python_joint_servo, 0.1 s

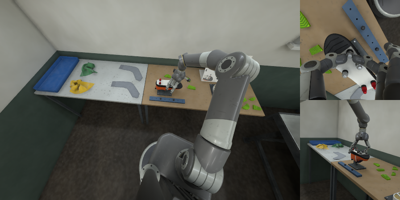R joints -2 55 31 82 -48 60 -133, 653 242 171, 0 0 -100, -93 36 0, 11, tips 0 -19 158, 30 95 176, 0 15 160, -30 95 176. Torso joints 882. Camera 0 187 934, 44 23 -87, 45 -89 0
arm.servo_j([-0.041, 0.953, 0.536, 1.439, -0.844, 1.054, -2.314])
arm.gripper.move(0.011)
arm.move_thumb(0.000, -0.019, 0.158)
arm.move_index(0.030, 0.095, 0.176)
arm.move_middle(0.000, 0.015, 0.160)
arm.move_ring(-0.030, 0.095, 0.176)
torso.move(0.882)

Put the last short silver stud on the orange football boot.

arm.servo_j([-0.039, 0.947, 0.538, 1.441, -0.843, 1.058, -2.317])
arm.gripper.move(0.021)
arm.move_thumb(0.000, -0.025, 0.158)
arm.move_index(0.030, 0.099, 0.174)
arm.move_middle(0.000, 0.023, 0.160)
arm.move_ring(-0.030, 0.099, 0.174)
